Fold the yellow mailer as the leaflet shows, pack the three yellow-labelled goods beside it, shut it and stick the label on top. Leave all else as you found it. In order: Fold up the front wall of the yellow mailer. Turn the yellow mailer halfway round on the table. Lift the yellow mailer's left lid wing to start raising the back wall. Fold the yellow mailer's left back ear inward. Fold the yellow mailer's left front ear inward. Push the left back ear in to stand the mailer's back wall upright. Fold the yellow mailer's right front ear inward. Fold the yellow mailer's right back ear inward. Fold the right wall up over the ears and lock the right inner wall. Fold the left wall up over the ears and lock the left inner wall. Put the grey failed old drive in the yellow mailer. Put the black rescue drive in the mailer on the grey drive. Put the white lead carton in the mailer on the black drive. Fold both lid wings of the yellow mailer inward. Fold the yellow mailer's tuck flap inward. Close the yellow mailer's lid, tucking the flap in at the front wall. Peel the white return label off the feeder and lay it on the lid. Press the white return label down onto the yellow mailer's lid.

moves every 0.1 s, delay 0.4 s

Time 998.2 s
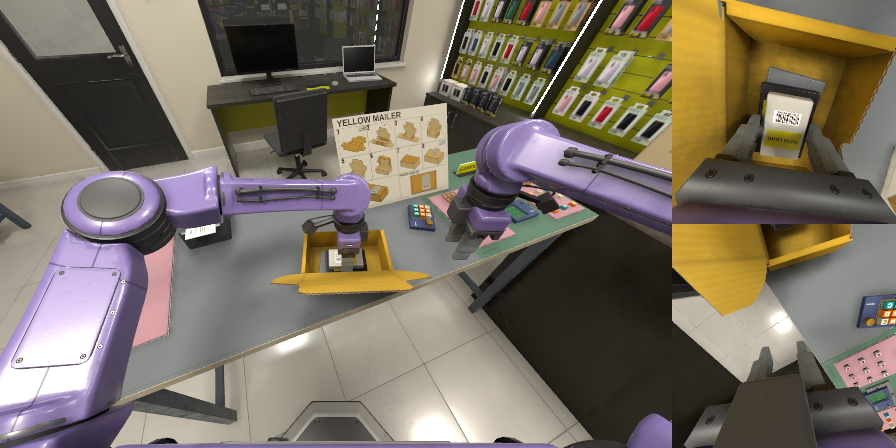C546 R564593322500600500504500600036e622546264 L507622337500600500496500600065e433551302 E500546

R455498476508496500500 L452455485506500500500e454477474
R464499482505497500500 L445464480506500501500e447482470
R478501489 L447474468506500501500e445488465
L454480457505500501500e448490462
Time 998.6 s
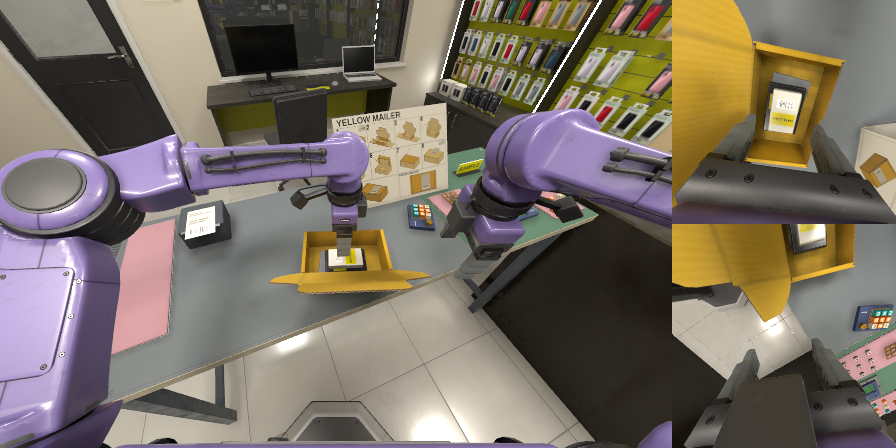C546 R553585311500599511499489599076e623544260 L503600336500600504496496600076e429541298 E500546

L466489444505500501500e455492461
L476495438505500501500e464493463
L485499443e475495470
L490500455e484496478
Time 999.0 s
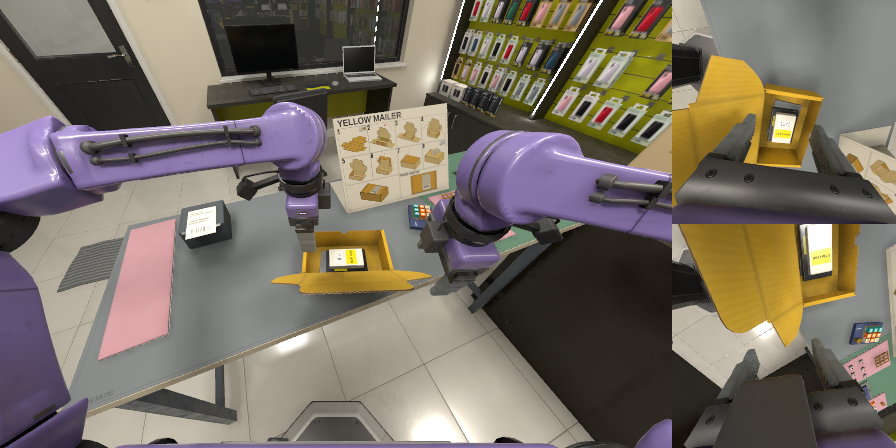C546 R542585305500599517496483598076e619538261 L485588327500599512496488599076e411534287 E500546

L495501473e492498489
hold
hold
hold
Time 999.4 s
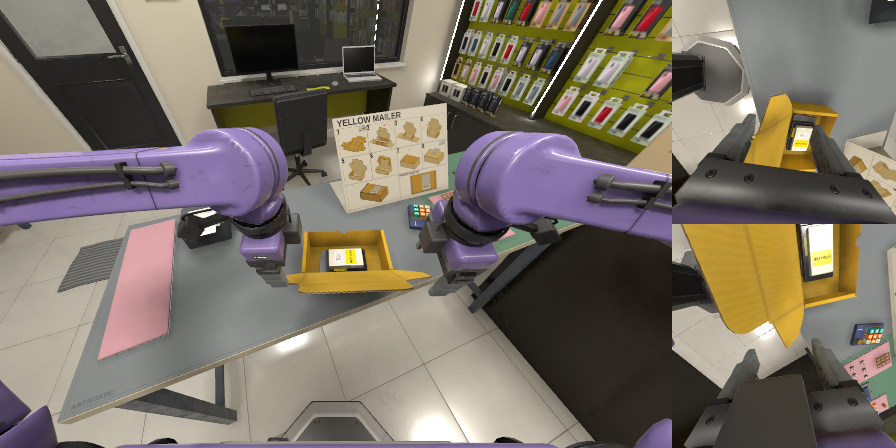C546 R542585305499599517496483599076e619538262 L476585307500598519496481598076e397531274 E500546

hold
R500509504 L500510503
R500519508 L500520508
R500528512 L500528511
